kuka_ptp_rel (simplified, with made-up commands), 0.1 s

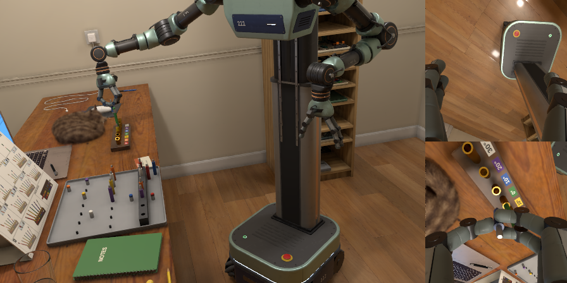R joints 9 59 59 70 -85 -142, 410 -629 896, 6 19 -98, -43 89 15, 0, tips 0 -10 129, 12 6 130, -12 7 130. L joints -57 14 141 8 -83 101, 130 259 841, 0 0 -100, 0 -100 0, 126, tips 0 75 145, 12 -74 147, -12 -74 147. Torso joints 788. Base. Camera 1278 930 1429, -63 -67 -40, -70 71 -9

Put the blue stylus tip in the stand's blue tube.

R: PTP_REL {A1 -1.04, A2 -0.23, A3 -0.25, A4 0.51, A5 1.32, A6 -0.58}
